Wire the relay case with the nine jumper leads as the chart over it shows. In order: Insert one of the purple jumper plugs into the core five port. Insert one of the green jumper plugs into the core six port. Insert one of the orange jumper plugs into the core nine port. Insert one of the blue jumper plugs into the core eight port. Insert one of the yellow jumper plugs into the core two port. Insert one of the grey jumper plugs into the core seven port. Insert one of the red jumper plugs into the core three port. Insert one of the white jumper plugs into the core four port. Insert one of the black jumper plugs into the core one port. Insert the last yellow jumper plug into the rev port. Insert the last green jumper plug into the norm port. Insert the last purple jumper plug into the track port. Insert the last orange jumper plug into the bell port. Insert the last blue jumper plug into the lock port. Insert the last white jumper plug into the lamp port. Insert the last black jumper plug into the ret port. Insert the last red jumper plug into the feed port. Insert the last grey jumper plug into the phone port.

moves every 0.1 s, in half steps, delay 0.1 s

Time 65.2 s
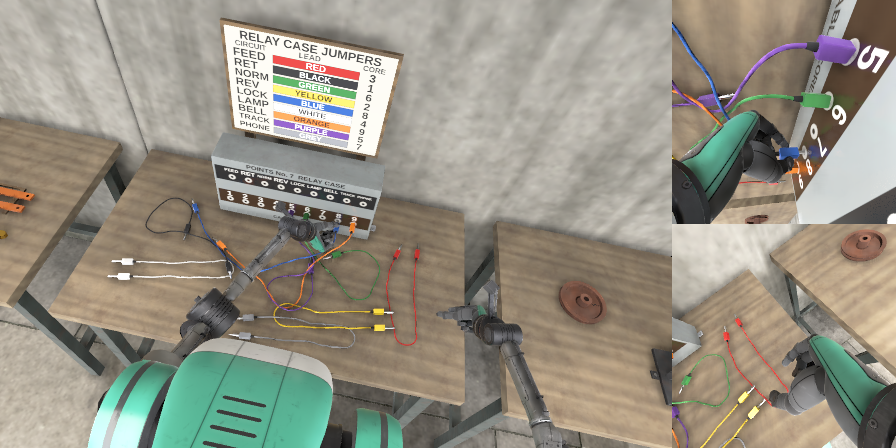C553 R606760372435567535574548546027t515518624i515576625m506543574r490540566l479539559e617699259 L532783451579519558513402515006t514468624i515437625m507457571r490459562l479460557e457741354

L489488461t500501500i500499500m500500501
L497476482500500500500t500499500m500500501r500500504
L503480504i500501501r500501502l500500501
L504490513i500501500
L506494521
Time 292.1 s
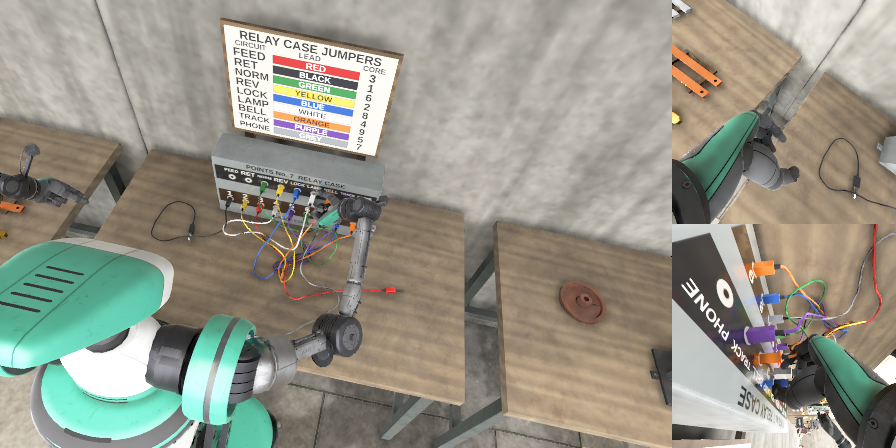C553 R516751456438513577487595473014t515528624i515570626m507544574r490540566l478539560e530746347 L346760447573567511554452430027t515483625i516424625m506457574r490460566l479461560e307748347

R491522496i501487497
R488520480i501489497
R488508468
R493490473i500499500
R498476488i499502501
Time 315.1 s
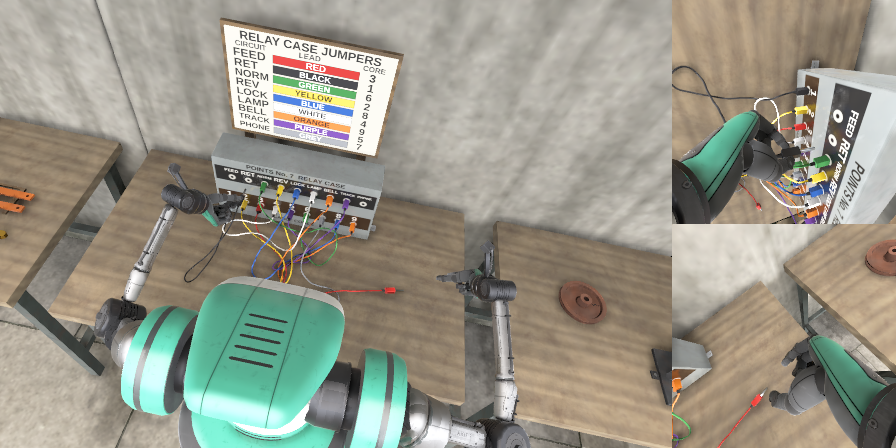C553 R610760399435567535574548546028t515517624i515576626m507544574r490540566l478539560e616740288 L458755451582525551531405497003t516465624i516441625m507455563r490457556l478458551e400758355

L502502512
L501500504
hold
hold
hold
L500500514500498500500
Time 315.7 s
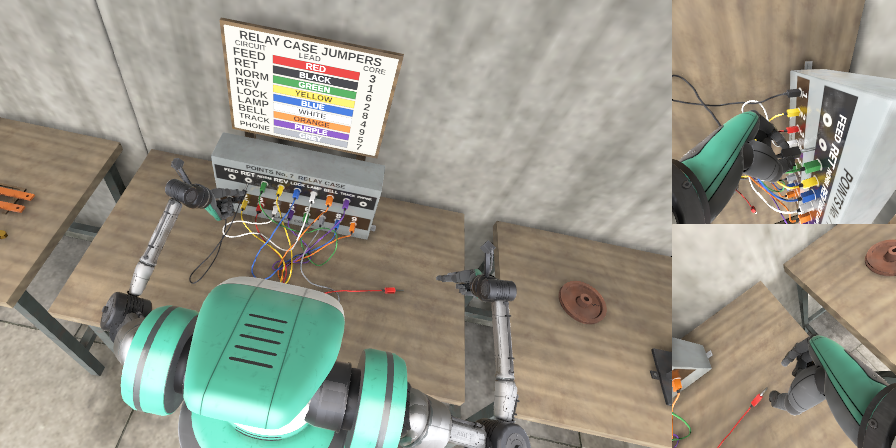C553 R610760399435567535574548546028t515517624i515576626m507544574r490540566l478539560e616740288 L458756455582525551531405496003t516465624i516441625m507455563r490457556l478458551e402758358

L501500526498496500500
L504498532
L505498530
L505498528
L504498524
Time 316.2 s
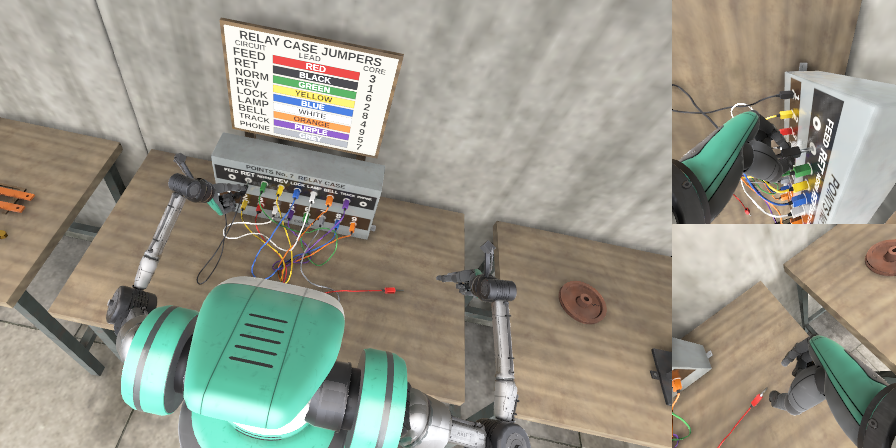C553 R610760399435567535574548546028t515517624i515576626m507544574r490540566l478539560e616740288 L459756461581525552531405498003t516465624i516441625m507455563r490457556l478458551e405756363

L505498515
hold
hold
hold
L501498506t501491497i501508497
L501498508t500501500i500501500
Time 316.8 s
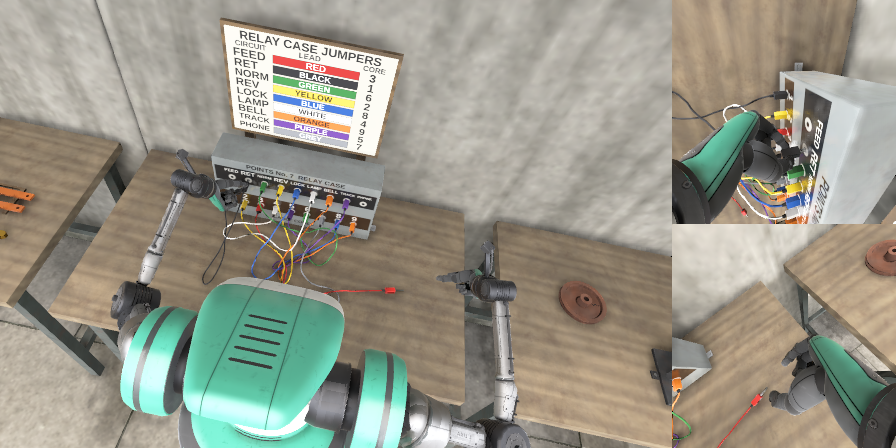C553 R610760399435567535574548546028t515517624i515576626m507544574r490540566l478539560e616740288 L459755464581526552531405498003t515465623i516440625m507455563r490457556l478458551e407755365

L501500506i500499500
L499500496t501502500i500499500
L493498473t501502500i500499500
L486492454i500499500
L491484461i500499500
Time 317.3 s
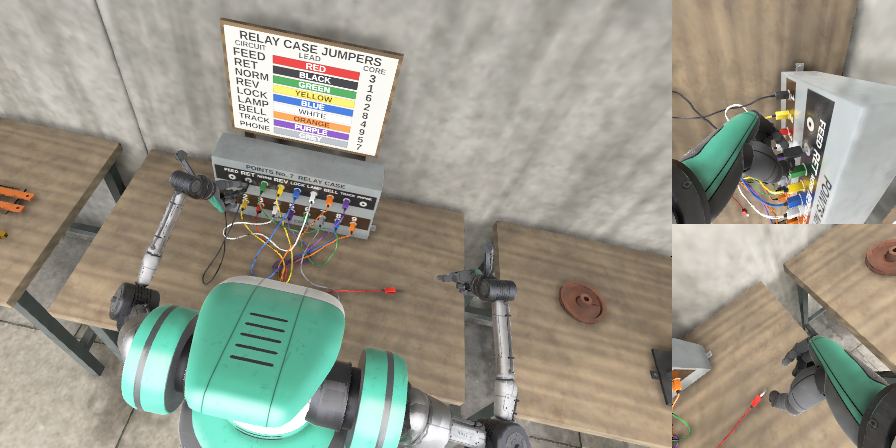C553 R610760399435567535574548546028t515517624i515576626m507544574r490540566l478539560e616740288 L459755462581525553531405498006t515468624i516438625m507455563r490457556l478458551e406755364

L501478484t500502500m500500501r500501501l500500501
L507482505t500503500i500498500m500502504r500502503l501502503
L509490515m500503506r501503504l501503504
L506494521m500501507r500501506l501502505
L506494523t500501501
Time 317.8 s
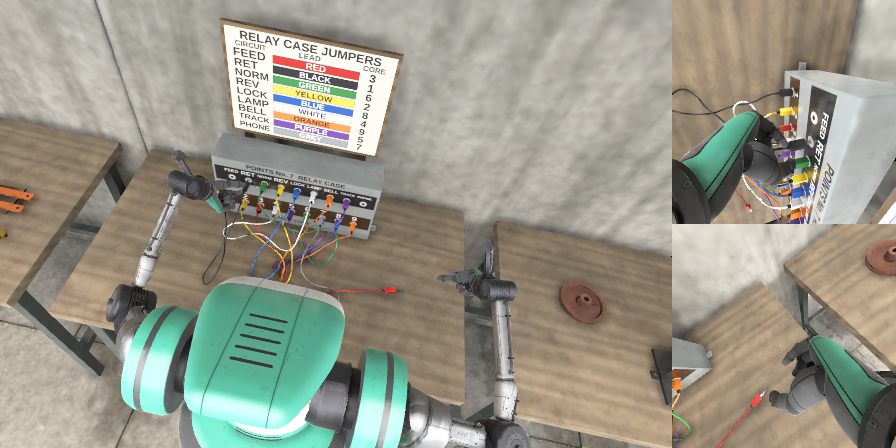C553 R610760399435567535574548546028t515517624i515576626m507544574r490540566l478539560e616740288 L459752459581526552531405498010t515471624i515435625m507457567r490459560l478460554e405755363

L507492529i500501500m500499503
L510494533m500500502r500500502l500500501
Li501504500
L507498517i501506500
L507500517504498497500i501508500
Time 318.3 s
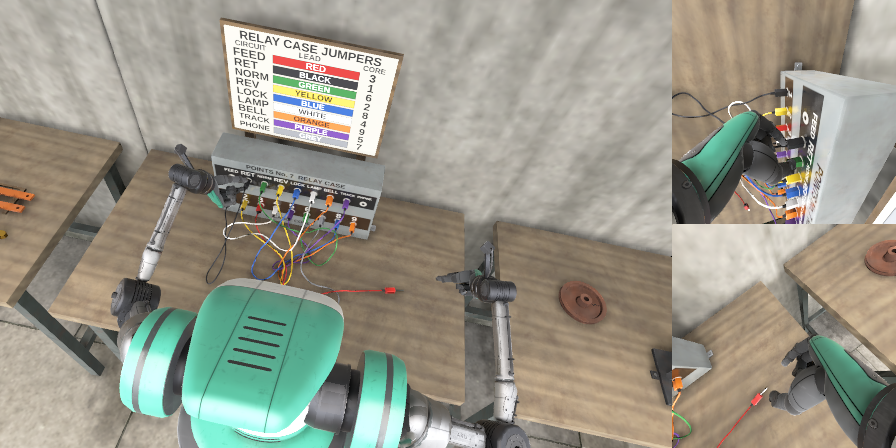C553 R610759398435567535574548546028t515517624i515576626m507544574r490540566l478539560e616740288 L459750463581527552532405499013t515472625i514430626m507457572r490459564l478461558e407753367

Li501509499
L504500513t500502500i502507499
L493500497502500500500t500508500i502500499m499500501r500500501l501500501
L477498476500500500500t500511500i502496498m499500502
L462486446i501493499l500500501
L456472423500502502500i499493500r500501501l500500501e447502451
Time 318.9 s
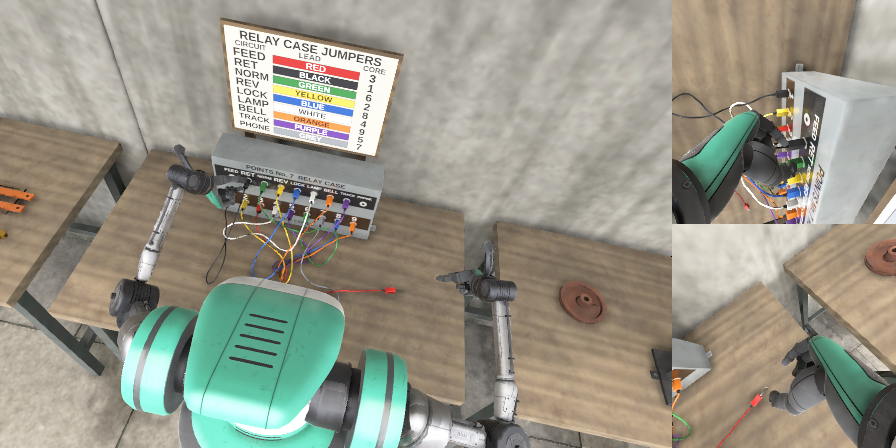C553 R610760399435567535574548546028t515517624i515576626m507544574r490540566l478539560e616740288 L458750461581527552532405500019t515478625i516431625m506457573r490459565l479461558e405754365

L482466412503508506500m500500501
L518472416504516511500i499498500
L558492437505526517500
L584508459506530523500
L596516469506532525500
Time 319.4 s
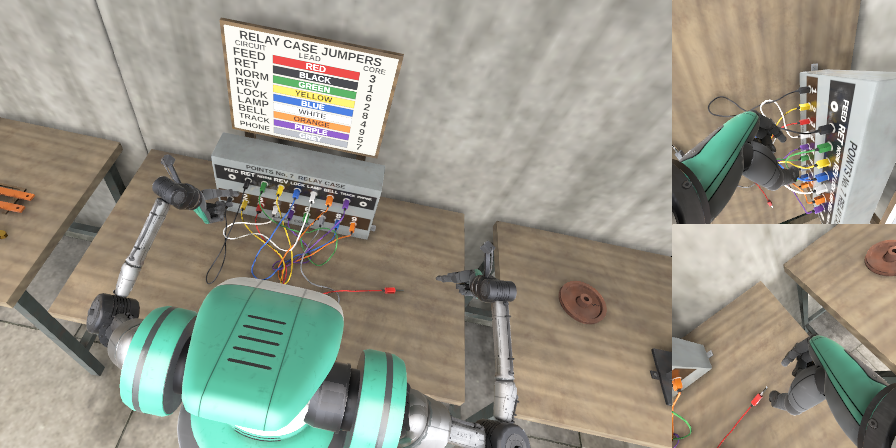C553 R610759399435567535574548546028t515517624i515576626m507544574r490540566l478539560e616740288 L457745441584532545538408494027t515483625i515424625m506457574r490460566l479461559e397754356

L596516469508532523500
L594516467510534523500
L596518467512534522500
L596518469514532520500
L596518469514532520500
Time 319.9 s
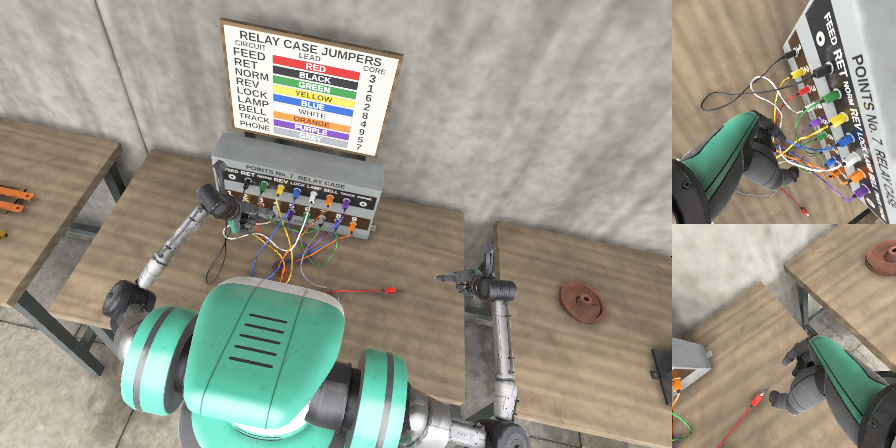C553 R610760399435567535574548546028t515517624i515576626m507544574r490540566l478539560e616740288 L482750432585547523552419473027t515483625i515424625m506457574r490460566l479461559e405753365

L596516467516532520500
L596516467516532520500
L598518467517532517500
L596518469519530515500
L596520469519530515500e553494523
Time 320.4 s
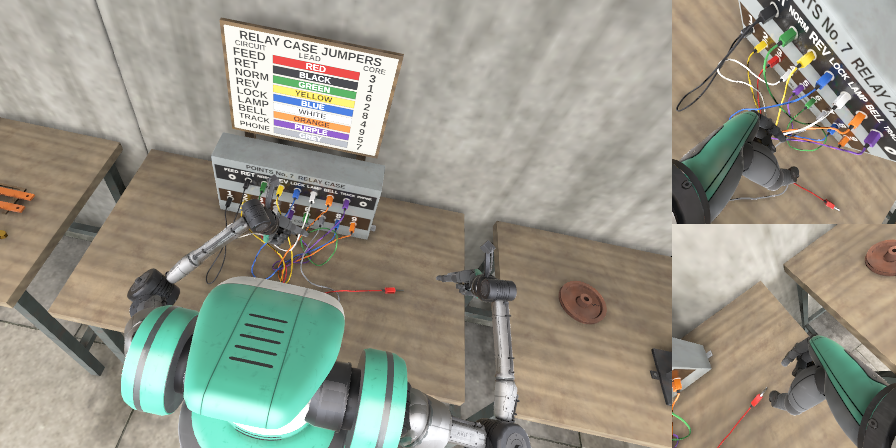C553 R610760399435567535574548546028t515517624i515576626m507544574r490540566l478539560e616740288 L507755423580559507554434448027t515483625i515424625m506457574r490460566l479461559e418753372

L596522469521530515500e555492523
L596524469523530514500e556494519
L596526471522530512500e559496514
L596528471524530512500e559496510
L596530471526530510500e558496508
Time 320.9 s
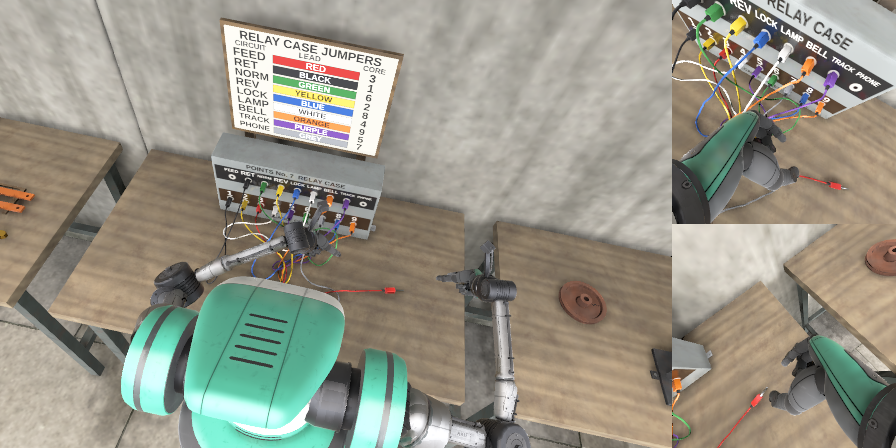C553 R610760399435567535574548546028t515517624i515576626m507544574r490540566l478539560e616740288 L531762415573569498544452424027t515483625i515424625m506457574r490460566l479461559e432752377

L595534473526528510500e558496504
L593536476528528507500e559498500
L594538477528526507500e558498496
L594542477529526505500e558500494
L594544477529526503500e557500490
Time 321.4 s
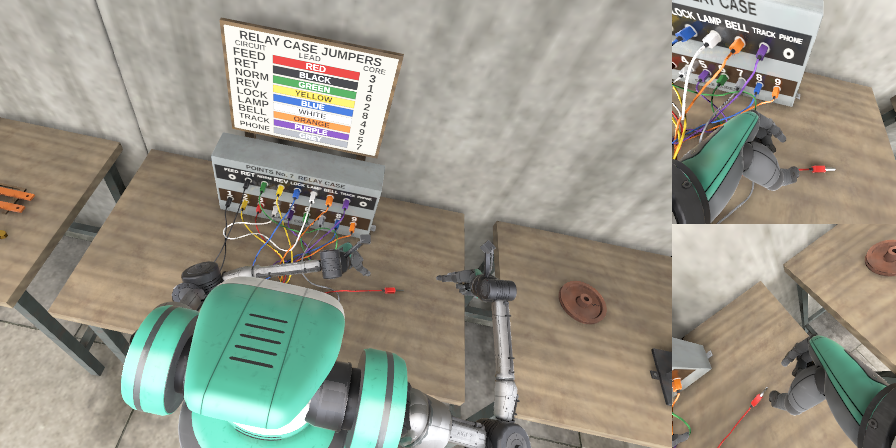C553 R610760399435567535574548546028t515517624i515576626m507544574r490540566l478539560e616740288 L555771408566575498525476406027t515483625i515424625m506457574r490460566l479461559e448751378

L590548478529526501500e554502486
L574554483524520500500e546506484
L554560486518514499500e534502488
L529550493510508498500e518496497
L510532500e507492503
